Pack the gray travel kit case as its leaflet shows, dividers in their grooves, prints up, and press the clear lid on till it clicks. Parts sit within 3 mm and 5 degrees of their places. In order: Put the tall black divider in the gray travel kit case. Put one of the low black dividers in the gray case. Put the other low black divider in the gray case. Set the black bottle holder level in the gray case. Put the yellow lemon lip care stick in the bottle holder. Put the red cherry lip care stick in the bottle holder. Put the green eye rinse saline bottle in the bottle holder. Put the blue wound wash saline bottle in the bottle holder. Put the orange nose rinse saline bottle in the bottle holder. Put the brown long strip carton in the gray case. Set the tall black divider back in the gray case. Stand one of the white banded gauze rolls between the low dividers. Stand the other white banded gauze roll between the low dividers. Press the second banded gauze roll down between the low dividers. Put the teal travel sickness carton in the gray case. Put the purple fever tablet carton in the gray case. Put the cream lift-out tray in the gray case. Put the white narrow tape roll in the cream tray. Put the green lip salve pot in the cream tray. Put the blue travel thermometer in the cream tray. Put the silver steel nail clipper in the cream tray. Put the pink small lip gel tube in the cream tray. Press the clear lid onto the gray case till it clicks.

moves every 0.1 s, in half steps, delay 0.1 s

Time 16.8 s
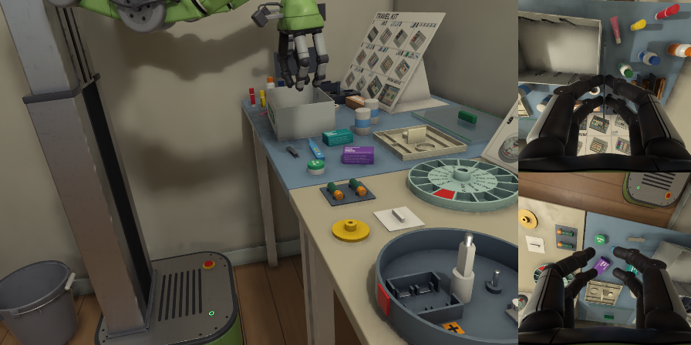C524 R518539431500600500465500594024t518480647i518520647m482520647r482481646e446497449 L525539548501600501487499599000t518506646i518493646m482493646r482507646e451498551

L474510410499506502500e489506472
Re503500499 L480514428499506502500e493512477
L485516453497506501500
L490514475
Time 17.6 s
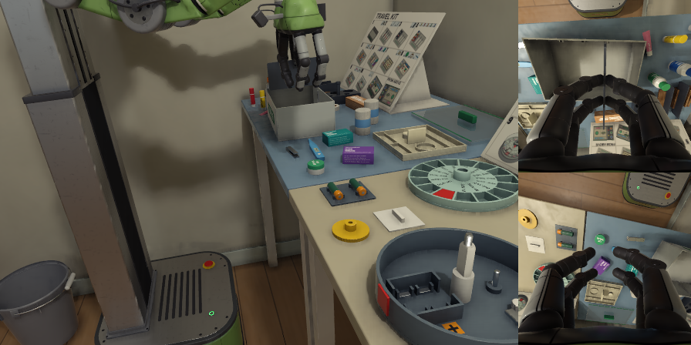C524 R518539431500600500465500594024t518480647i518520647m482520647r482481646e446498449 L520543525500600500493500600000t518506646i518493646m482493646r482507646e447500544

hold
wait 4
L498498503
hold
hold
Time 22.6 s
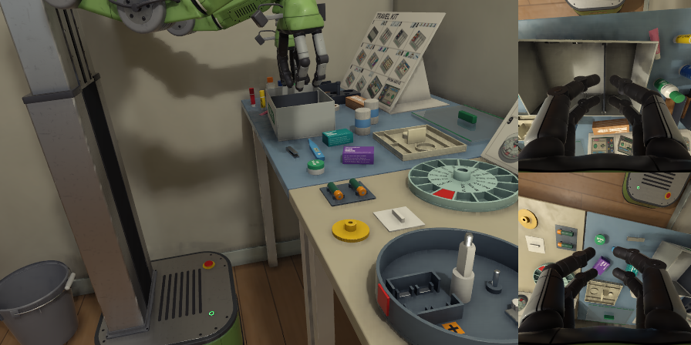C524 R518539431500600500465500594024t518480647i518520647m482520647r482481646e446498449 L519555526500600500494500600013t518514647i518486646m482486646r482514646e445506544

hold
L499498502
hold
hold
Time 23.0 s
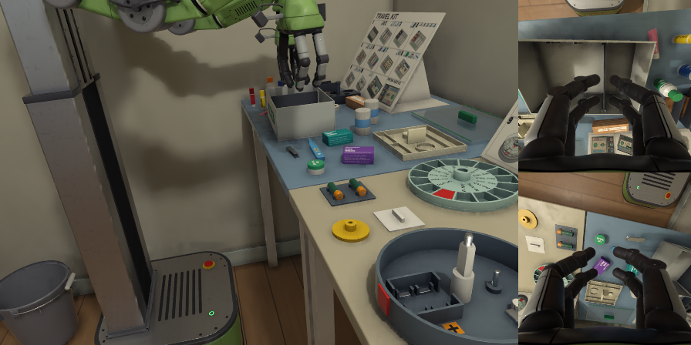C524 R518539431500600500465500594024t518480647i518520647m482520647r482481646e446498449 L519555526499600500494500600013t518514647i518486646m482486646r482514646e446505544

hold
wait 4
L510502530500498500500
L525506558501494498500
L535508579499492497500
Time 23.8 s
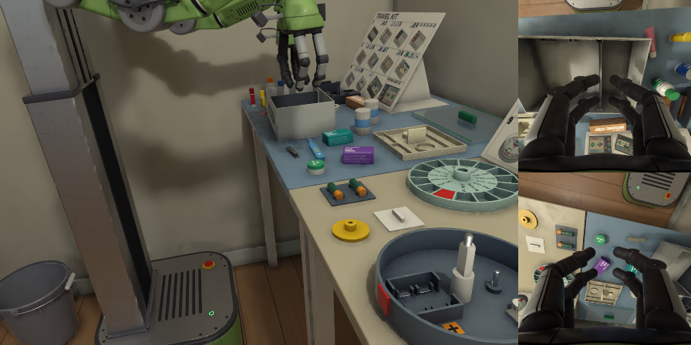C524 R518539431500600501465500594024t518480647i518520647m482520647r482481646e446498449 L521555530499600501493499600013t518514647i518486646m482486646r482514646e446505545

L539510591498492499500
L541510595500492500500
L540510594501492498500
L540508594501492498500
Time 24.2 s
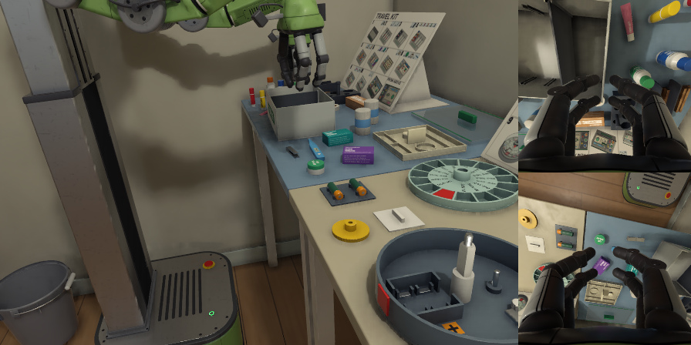C524 R518539431500600500465500594024t518480647i518520647m482520647r482481646e446498449 L530558550499600500487500599013t518514647i518486646m482486646r482514646e453505551

L540508594501492498500
L540508594501492498500
L541508592501492498500
L540508587502492497500
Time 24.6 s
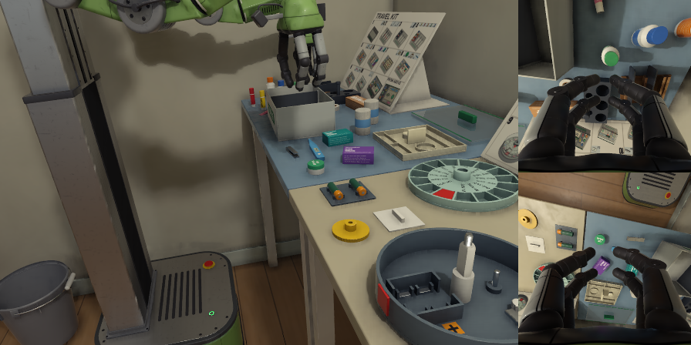C524 R518539431500600500465500594024t518480647i518520647m482520647r482481646e446498449 L539560570499600499481500598013t518514647i518486646m482486646r482514646e462502559

L535506579502492497500
L525504558501494498500
L514502537501496498500
L505500518
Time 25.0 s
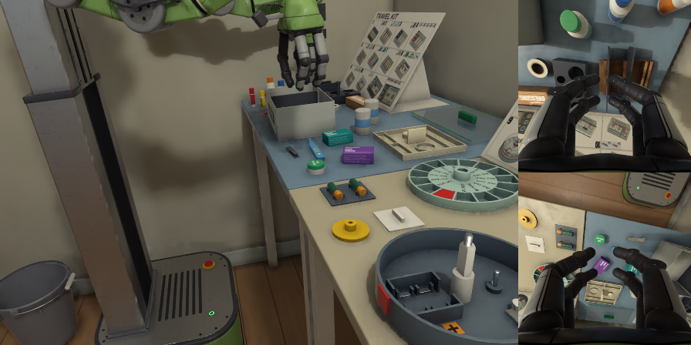C524 R518539432500600500465500594024t518480647i518520647m482520647r482481646e446498449 L546562585499600499476500597013t518514647i518486646m482486646r482514646e471496566

hold
hold
hold
hold
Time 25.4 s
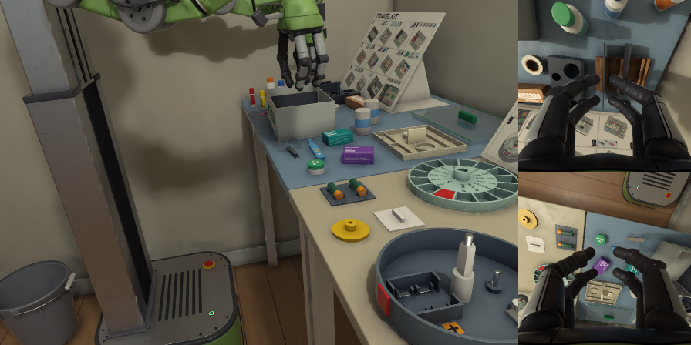C524 R518539431500600500465500594024t518480647i518520647m482520647r482481646e446498449 L546562587500600500475500597013t518514647i518486646m482486646r482514646e472495568

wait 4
L497498498
hold
L498498499
hold
L498498499
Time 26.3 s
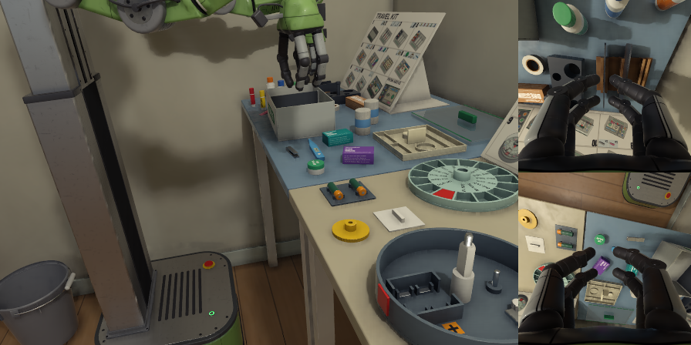C524 R518539431500600500465500594024t518480647i518520647m482520647r482481646e446498449 L547562586500600500475500597013t518514647i518486646m482486646r482514646e471495567

hold
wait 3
L500520500
L502544501
L500552500
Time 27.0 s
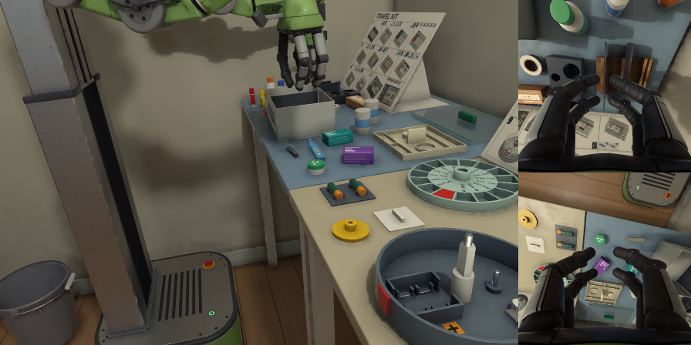C524 R518539431500600500465500594024t518480647i518520647m482520647r482481646e446498449 L547565586500600500475500597013t518514647i518486646m482486646r482514646e472495567

L500546500501502498500
L499538502
L497528501
L497514501
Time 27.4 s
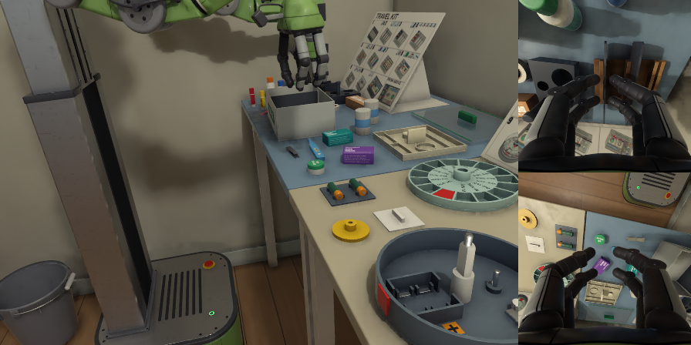C524 R518539431500600500465500594024t518480647i518520647m482520647r482481646e446498449 L547575587500600500476500597013t518514647i518486646m482486646r482514646e474496568

hold
hold
hold
Lt500495500i500504500m500504500r500496500
hold
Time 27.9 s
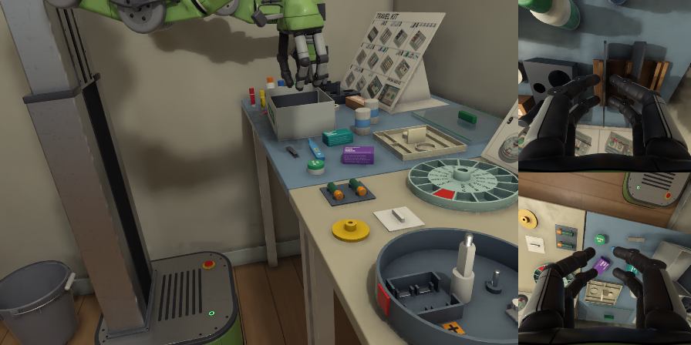C524 R518539431500600500465500594024t518480647i518520647m482520647r482481646e446498449 L547576587500600500476500597012t518514647i518486646m482486646r482514646e474496568

Lt500495500i500505500m500504500r500496500
Lt500495500i500505500m500505500r500496500
Lt500495500i500505500r500496500
Lt500498500i500505500m500505500r500496500
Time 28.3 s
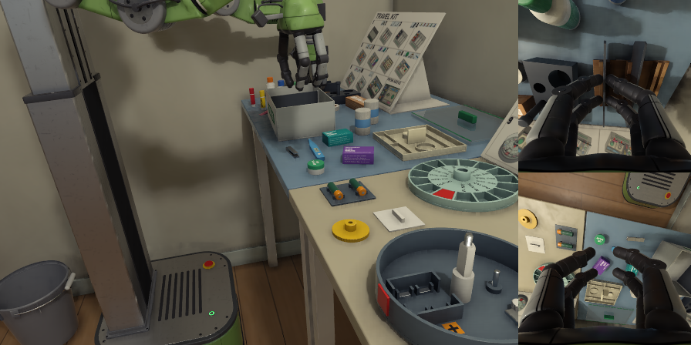C524 R518539431500600500465500594024t518480647i518520647m482520647r482481646e446498449 L547576587500600500476500597001t518508647i518491647m482491647r482509646e474496568

Li500502499m500501499r500499499
Lt500493497i500509496m500508496r500492496
Lt500488494i500516492m500515492r500485492
Lt500485492i500520489m500519490r500481490
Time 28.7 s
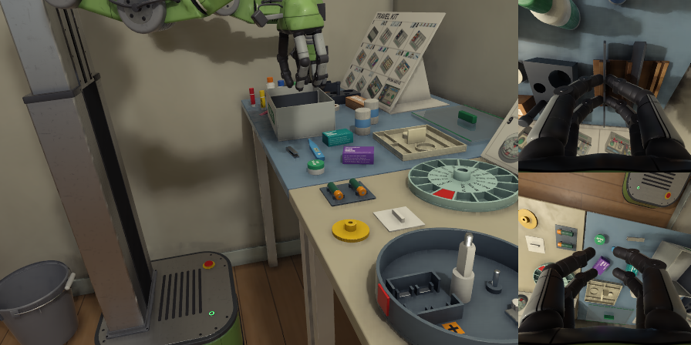C524 R518539431500600500465500594024t518480647i518520647m482520647r482481646e446498449 L547576587500600500476500597000t518507647i518492647m482492646r482508646e474496568

Lr500482491
hold
hold
L498474499
L498448496
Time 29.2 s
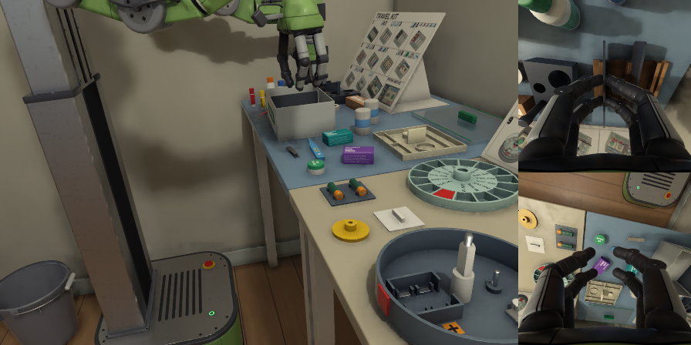C524 R518539431500600500465500594024t518480647i518520647m482520647r482481646e446498449 L547576587500600500476500597000t518506646i518492646m482493646r482507645e474496568

L495428490
L488418481499502502500e489496491
L484412466499506502500e486498484
L480416449499506502500
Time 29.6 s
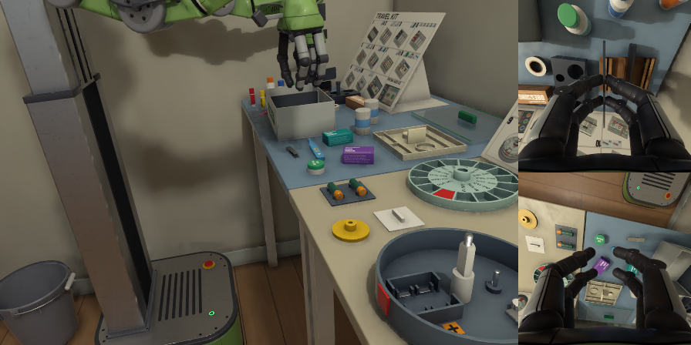C524 R518539431500600500465500594024t518480647i518520647m482520647r482481646e446497449 L546560584501600500477500597000t518506646i518492646m482493646r482507645e471496566

L472440428499506502500
L466464412499506502500
L462484403501506503500
L462494400499506502500
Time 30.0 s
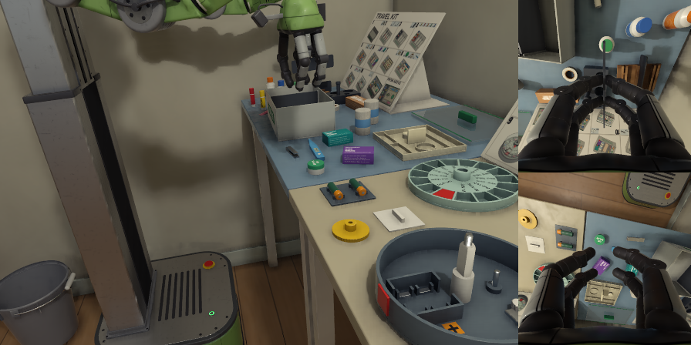C524 R518539431500600500465500594024t518480647i518520647m482520647r482481646e446497449 L541548567501600501482500598000t518506646i518492646m482493646r482507645e465498559

L460498399499506502500
L462500400499506502500
L460500399
L460500399499504502500
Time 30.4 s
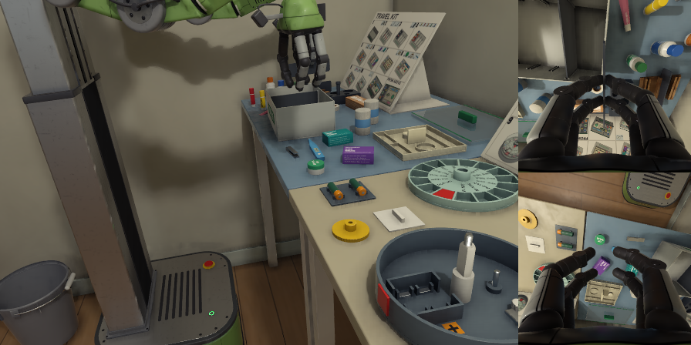C524 R518539431500600500465500594024t518480647i518520647m482520647r482481646e446497449 L534548548501600501486499599000t518506646i518492646m482493646r482507645e457500551

L462500400499506502500
L462502400499506502500e484504466
L463508405499506502500e486508470
L467512415497508501500e487506473
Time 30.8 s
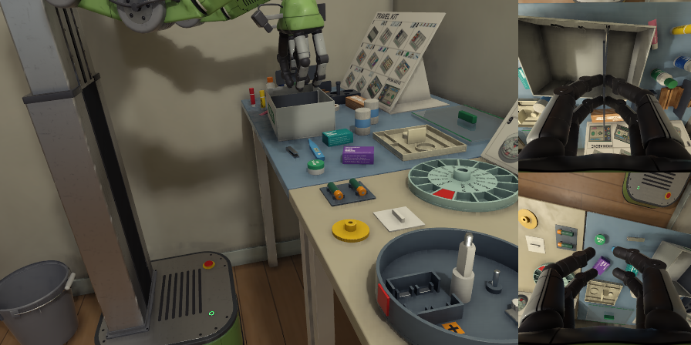C524 R518539431500600500465500594024t518480647i518520647m482520647r482481646e446497449 L525549524501600501490499599000t518506646i518492646m482493646r482507645e452501543

L473516438497508501500e491506480
Re503498499 L483518463499506502500e496508488
L492512483
hold
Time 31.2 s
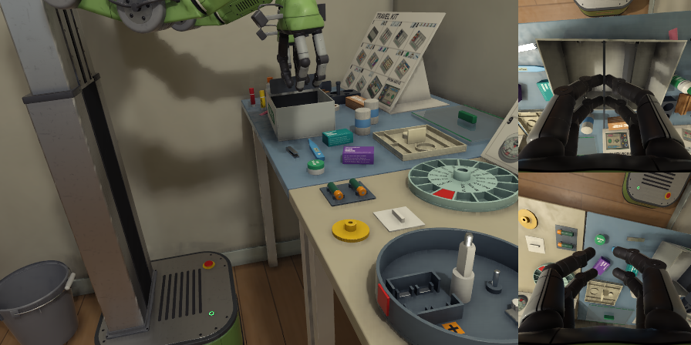C524 R518539431500600501465500594024t518480647i518520647m482520647r482481646e446497449 L521552511500600501495499600000t518506646i518492646m482493646r482507645e449503538

L498498503498500499500
L498498503
hold
hold
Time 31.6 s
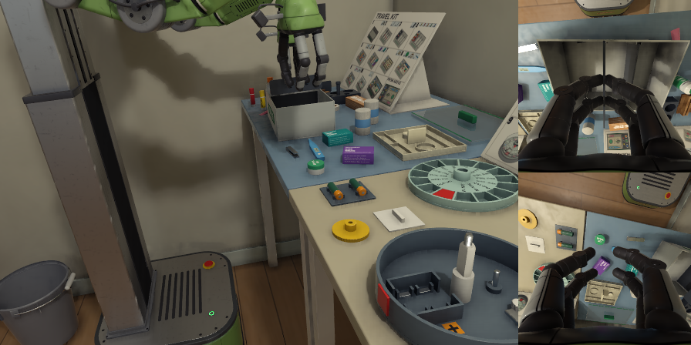C524 R518539431500600500465500594024t518480647i518520647m482520647r482481646e446497449 L521552511500600500495500600000t518506646i518492646m482493646r482507645e449503538

L497498501
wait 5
L498500503
hold
hold
hold
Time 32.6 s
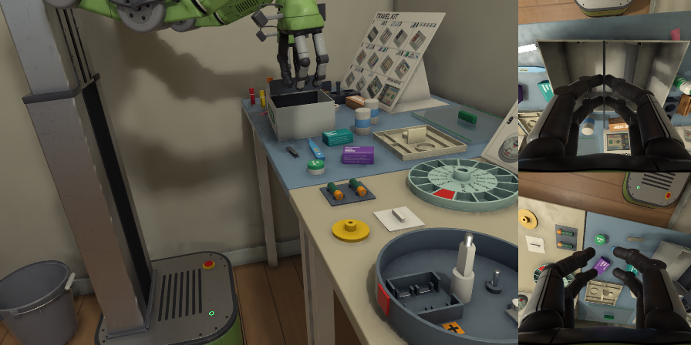C524 R518539431500600500465500594024t518480647i518520647m482520647r482481646e446497449 L520552511500600500495500600000t518506646i518492646m482493646r482507645e449503538

Li500520489m500518491r500484492
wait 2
L498510503
L498524503501500498500
L496534502
L496540502
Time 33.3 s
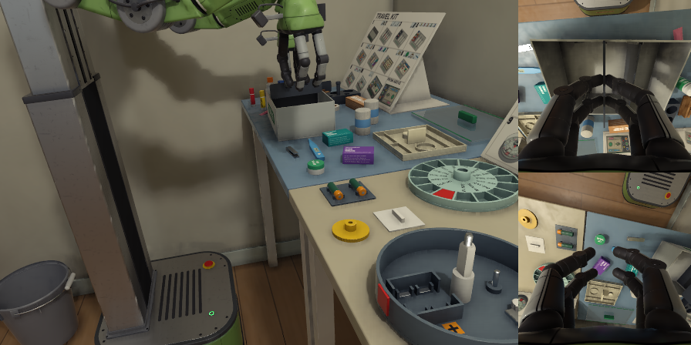C524 R518539431500600500465500594024t518480647i518520647m482520647r482481646e446497449 L521556512501600501495499600000t518506646i518492646m482493646r482507645e449504538

L493544503
L497532501
L497518501
hold
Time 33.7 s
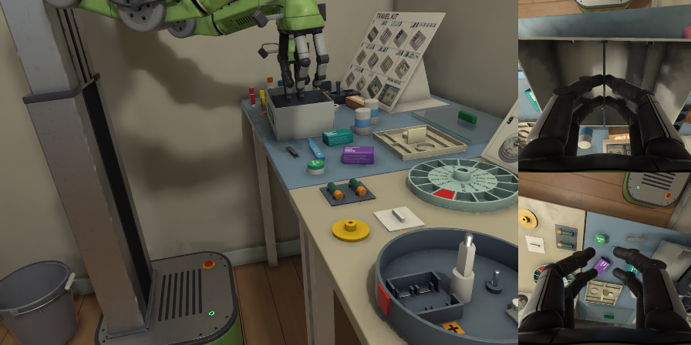C524 R518539431500600500465500594024t518480647i518520647m482520647r482481646e446497449 L521564512501600501495499600000t518506646i518492646m482493646r482507645e448507539

hold
hold
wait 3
L496500500500502500500
L496504500
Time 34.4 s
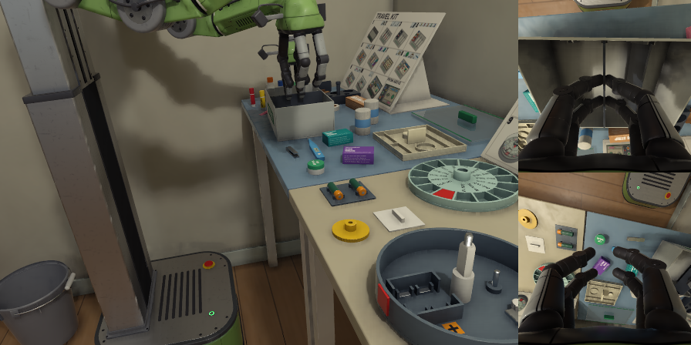C524 R518539431500600500465500594024t518480647i518520647m482520647r482481646e446497449 L521564512501600501495499600000t518506646i518492646m482493646r482507645e448507539

L494512501498502499500
L494522501
L494534501
L496542502
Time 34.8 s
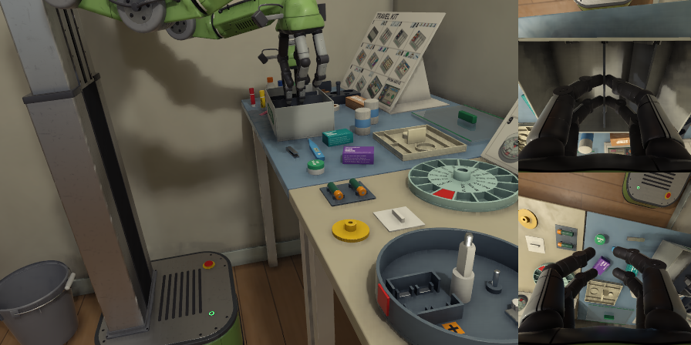C524 R518539431500600500465500594024t518480647i518520647m482520647r482481646e446497449 L520568512501600500496500600000t518506646i518492646m482493646r482507645e447509539

L496542502
L496536502
L497522501
hold
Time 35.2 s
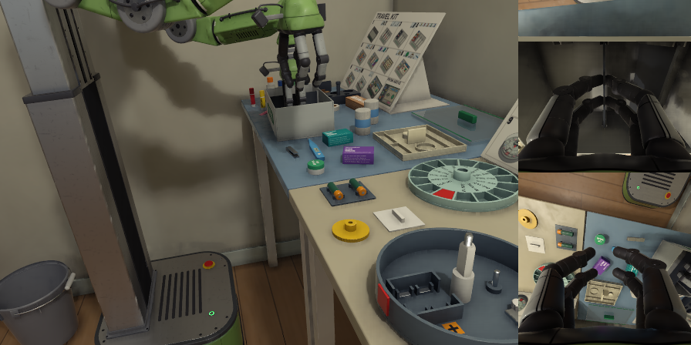C524 R518539431500600500465500594024t518480647i518520647m482520647r482481646e446497449 L520576512501600500496500600000t518506646i518492646m482493646r482507645e447511539

hold
hold
Lt500493497i500510496m500509497r500491497
Lt500501500i500501500m500501500r500499500
Li500499500m500499500r500501500
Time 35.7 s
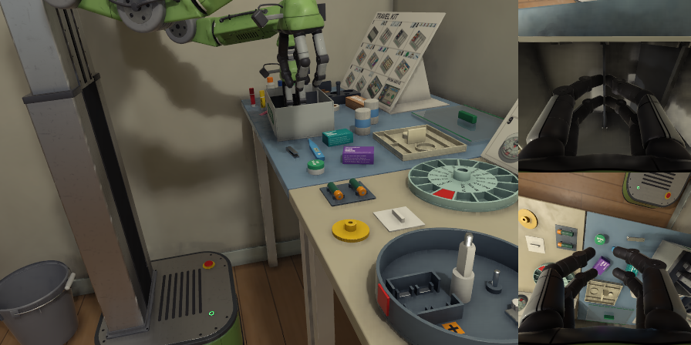C524 R518539431500600500465500594024t518480647i518520647m482520647r482481646e446497449 L520577512501600500496500600000t518506646i518492646m482493646r482507646e447511539

Lt500501499i500499499m500499499r500501499
Lt500501499i500498499m500498499r500502499
Lt500502500i500498500m500497500r500502500
Lt500506500i500495500m500494500r500506500
Lm500496501r500504501
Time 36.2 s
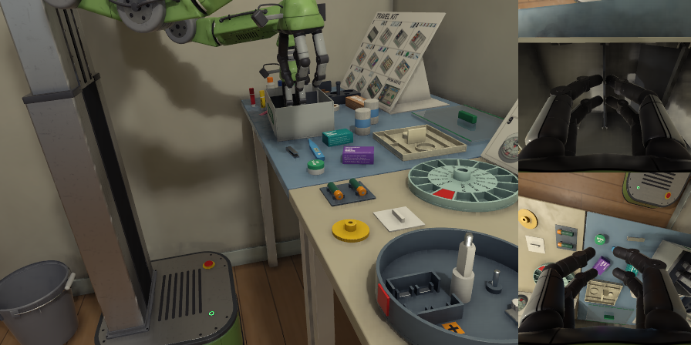C524 R518539431500600500465500594024t518480647i518520647m482520647r482481646e446497449 L520577512501600500496500600004t518509646i518489646m482489646r482510646e447511539

Lt500504500i500497500
hold
Lr500501500
hold
Li500500501
hold
L496492502
L496480502
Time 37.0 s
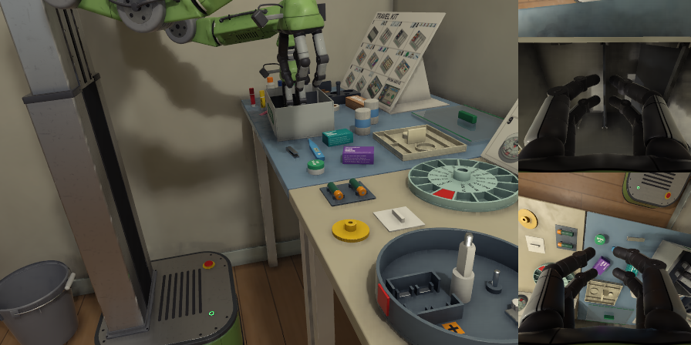C524 R518539431500600500465500594024t518480647i518520647m482520647r482481646e446497449 L520577512501600500496500600013t518514646i518485647m482486647r482515646e447511539

L497462501
L500442500
L499430502
L499426502
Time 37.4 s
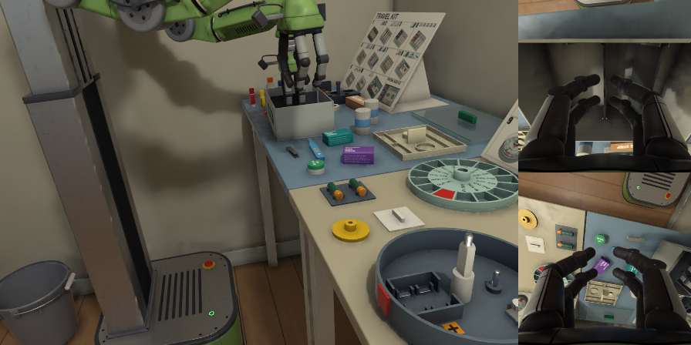C524 R518539431500600500465500594024t518480647i518520647m482520647r482481646e446497449 L520569512502600500496500600013t518514646i518485647m482486647r482515646e447509539

L499436502
L497454501
L497474501
hold
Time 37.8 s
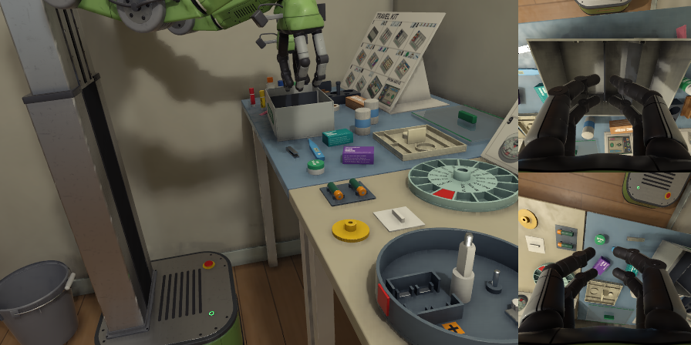C524 R518539431500600500465500594024t518480647i518520647m482520647r482481646e446497449 L520556512502600500496500600013t518514646i518485647m482486647r482515646e448505539

hold
L499498502
hold
hold
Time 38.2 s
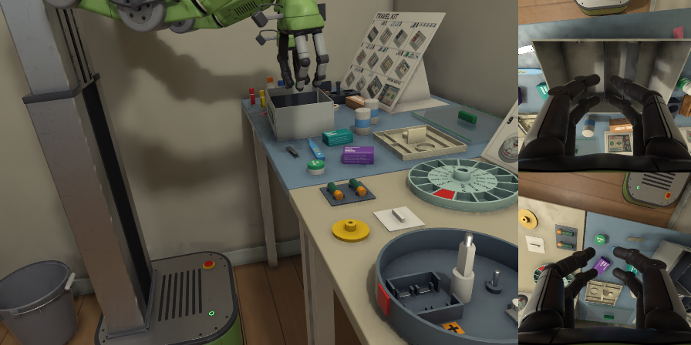C524 R518539431500600500465500594024t518480647i518520647m482520647r482481646e446497449 L520555512501600500496500600013t518514646i518485647m482486647r482515646e448504539

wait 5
L506502532500498500500t500503500i500498500m500497500r500502500
L514504564500496500500
L522506585500494500500
L524506596500492500500r500501500
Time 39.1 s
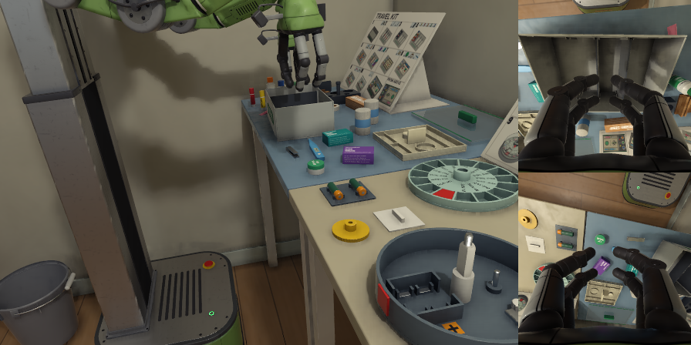C524 R518539431500600501465500594024t518480647i518520647m482520647r482481646e446497449 L522555518501600500495500600016t518516646i518484647m482484647r482516646e448504541

L525506602500492500500
L527508603502494501500
L527508603503494499500
L525506602501492498500
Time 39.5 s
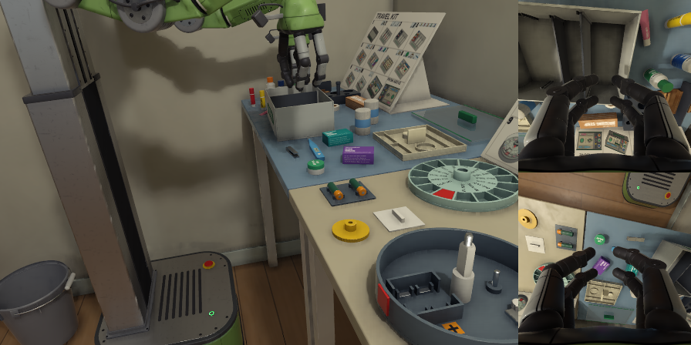C524 R518539431500600500465500594024t518480647i518520647m482520647r482481646e446497449 L528557539500600500490500599018t518517646i518484647m482483647r482517646e452504548

L524506600501492498500
L525506602501494498500
L525506602503494499500
L527506600502492501500
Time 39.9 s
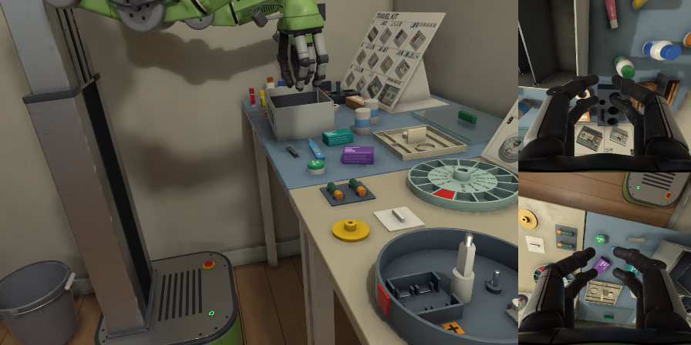C524 R518539431500600500465500594024t518480647i518520647m482520647r482481646e446497449 L534559561500600500484500599018t518517646i518484647m482483647r482517646e457503556

L527506600500492500500
L525506599501494498500
L524506593501494498500
L520504584503494499500
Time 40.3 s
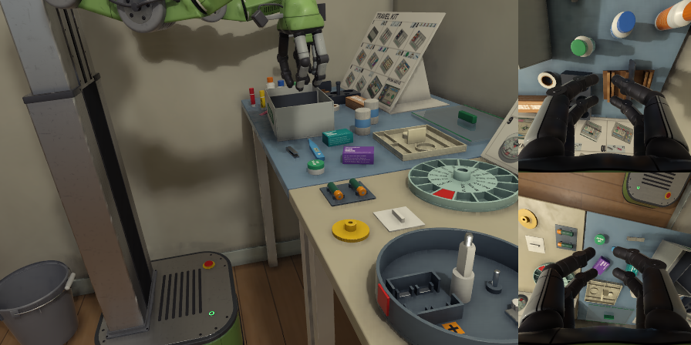C524 R518539431500600500465500594024t518480647i518520647m482520647r482481646e446497449 L540561583499600499479501598018t518517646i518484647m482483647r482517646e465499565

L515502562
L508500536501498498500
L502500515
hold
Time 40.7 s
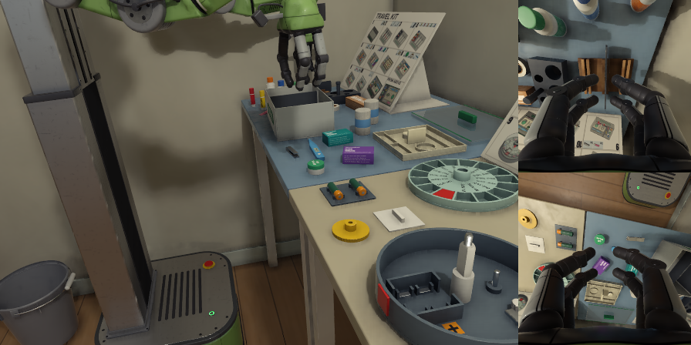C524 R518539432500600500465500594024t518480647i518520647m482520647r482481646e446497449 L543562597499600499476500597018t518517646i518484647m482483647r482517646e471495572

hold
L499496497
hold
hold
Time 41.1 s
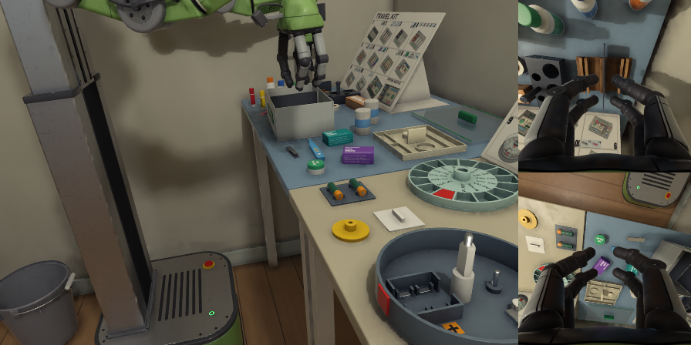C524 R518539431500600500465500594024t518480647i518520647m482520647r482481646e446497449 L544562598500600500476500597018t518517646i518484647m482483647r482517646e471495573

hold
hold
hold
L497498498
hold
hold
L498498499
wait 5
L498522499
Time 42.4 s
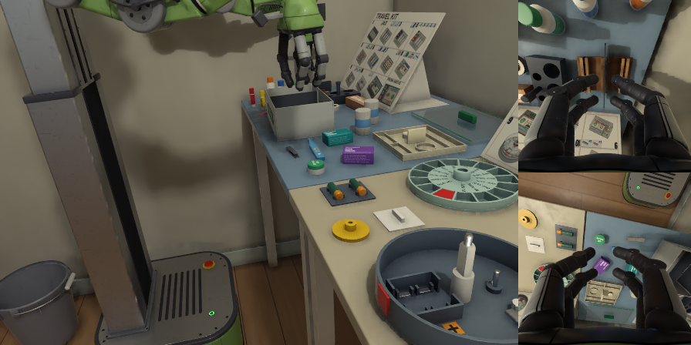C524 R518539431500600500465500594024t518480647i518520647m482520647r482481646e446497449 L544562597500600500476500597018t518517646i518484647m482483647r482517646e471495572

L498544499501498498500
L497552501
L497548501
L497540501
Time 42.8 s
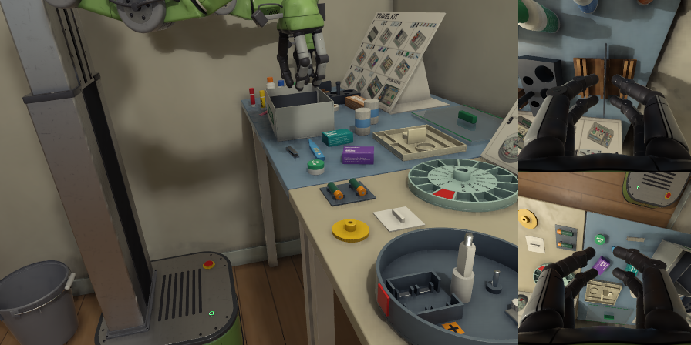C524 R518539431500600500465500594024t518480647i518520647m482520647r482481646e446497449 L544569597500600500475500597018t518517646i518484647m482483647r482517646e471496572

L498526499
L497514498
hold
hold
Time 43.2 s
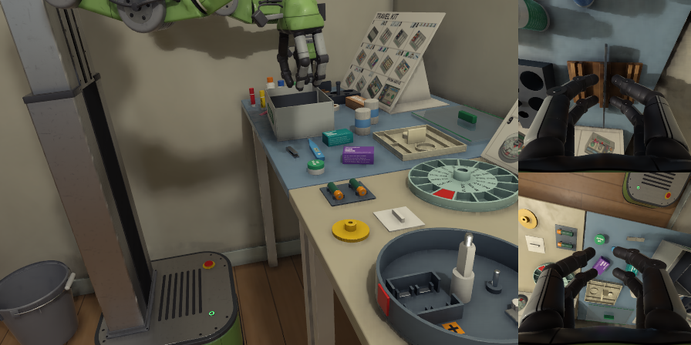C524 R518539432500600500465500594024t518480647i518520647m482520647r482481646e446497449 L544576597500600500475500597018t518517646i518484647m482483647r482517646e472497573

hold
Lt500496500i500506500m500505500r500495500
hold
Lt500496500i500506499m500505500r500495500
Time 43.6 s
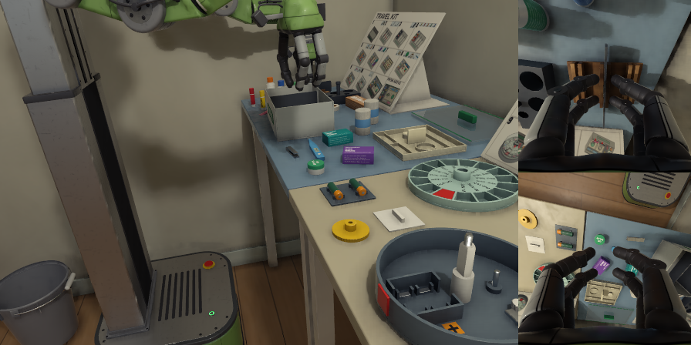C524 R518539431500600500465500594024t518480647i518520647m482520647r482481646e446497449 L544576597500600500475500597013t518515646i518486647m482485647r482515647e472497573

Lt500496500i500506499m500506500r500495500
Lt500496500i500506500m500505500r500495500
Lt500496500m500506500r500495500
Lt500496500i500504500m500505500r500495500
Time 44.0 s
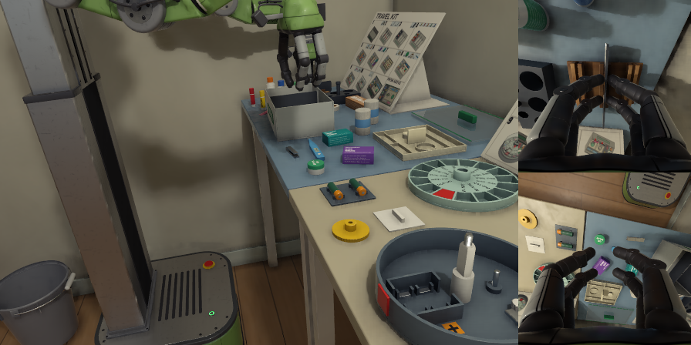C524 R518539431500600500465500594024t518480647i518520647m482520647r482481646e446497449 L544576597500600500475500597002t518510646i518492647m482491647r482509647e472497573

Lt500499500i500502499m500502499r500498499
Lt500495497i500510495m500509495r500491495
Lt500490495i500517491m500516491r500484492
Lt500487493i500521489m500520489r500480489
L497498501t500488494i500520490m500519490
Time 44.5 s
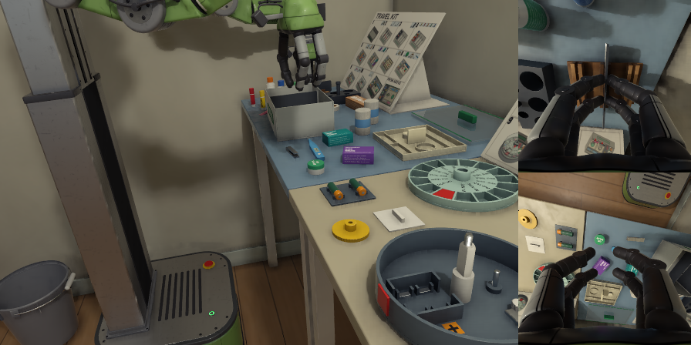C524 R518539431500600500465500594024t518480647i518520647m482520647r482481646e446497449 L544576597500600500475500597000t518509646i518494646m482493646r482508646e472497573

Li500519490r500481490
hold
hold
L498474499
L498448496
